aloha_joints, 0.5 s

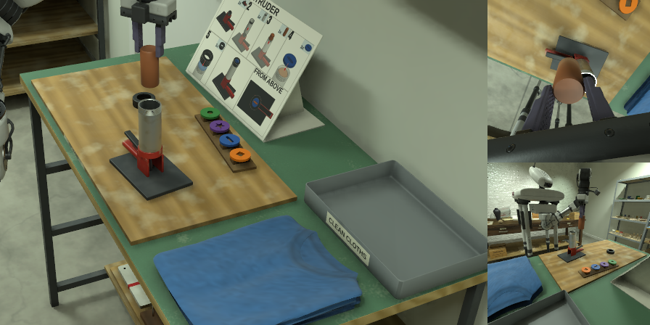R joints -70 120 62 95 -125 -111 103, 646 91 305, 1 0 -100, 62 -79 1, 40. Torso joints 586. Base. Camera 16 -1395 1087, 43 72 -55, 88 -48 5
[-1.229, 2.089, 1.080, 1.664, -2.174, -1.934, 1.793, 0.37, 0.586, 0.000, 0.000, 0.000]

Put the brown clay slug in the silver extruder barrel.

[-1.194, 2.106, 1.045, 1.763, -2.234, -1.903, 1.481, 0.28, 0.586, 0.000, 0.000, 0.000]
